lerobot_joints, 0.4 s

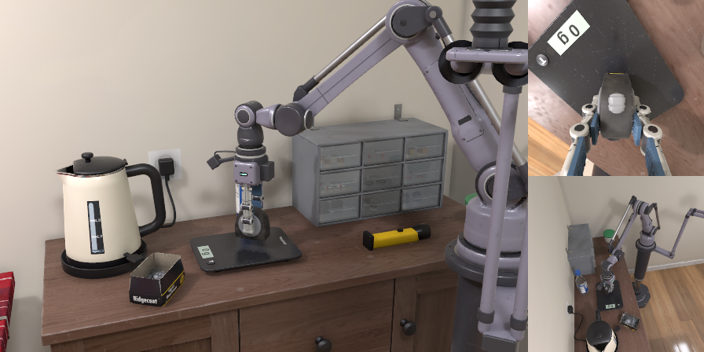R joints 2 34 131 0 90 -5, 491 -15 75, -1 0 -100, 5 -100 0, 31. Camera -49 1014 559, 42 -85 -31, -90 -44 -2
{"j1.pos": 1.7, "j2.pos": 33.8, "j3.pos": 130.6, "j4.pos": -0.1, "j5.pos": 90.4, "j6.pos": -4.8, "grip.pos": 29}

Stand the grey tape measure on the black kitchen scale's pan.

{"j1.pos": 1.5, "j2.pos": 36.7, "j3.pos": 133.7, "j4.pos": 0.2, "j5.pos": 90.0, "j6.pos": -3.9, "grip.pos": 21}
